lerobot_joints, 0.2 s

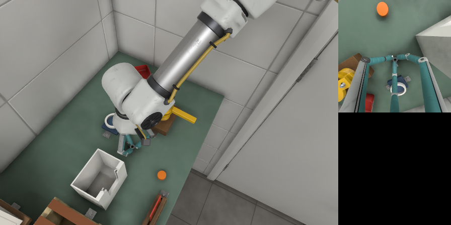R joints 42 85 -93 113 59 -46 32, 309 -498 14, 0 0 -100, 99 16 0, 11, tips 0 -11 199, 11 7 199, -11 6 200. Torso joints 548. Base. Camera 220 -203 674, -1 -55 -83, -99 -9 8
{"j1.pos": 41.5, "j2.pos": 85.0, "j3.pos": -93.4, "j4.pos": 113.1, "j5.pos": 59.1, "j6.pos": -46.0, "j7.pos": 32.0, "grip.pos": 6, "thumb_x.pos": 0.0, "thumb_y.pos": -10.6, "thumb_z.pos": 199.2, "index_x.pos": 11.1, "index_y.pos": 7.1, "index_z.pos": 199.0, "middle_x.pos": -10.7, "middle_y.pos": 6.3, "middle_z.pos": 199.8, "t1.pos": 547.7, "forward.pos": 0.0, "left.pos": 0.0, "turn_left.pos": 0.0}

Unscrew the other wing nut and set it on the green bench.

{"j1.pos": 41.3, "j2.pos": 84.8, "j3.pos": -93.6, "j4.pos": 113.0, "j5.pos": 58.7, "j6.pos": -45.7, "j7.pos": 32.3, "grip.pos": 0, "thumb_x.pos": 0.0, "thumb_y.pos": -7.1, "thumb_z.pos": 198.0, "index_x.pos": 2.9, "index_y.pos": 4.1, "index_z.pos": 196.2, "middle_x.pos": -0.5, "middle_y.pos": 2.2, "middle_z.pos": 196.5, "t1.pos": 547.7, "forward.pos": -0.1, "left.pos": -0.1, "turn_left.pos": 0.0}
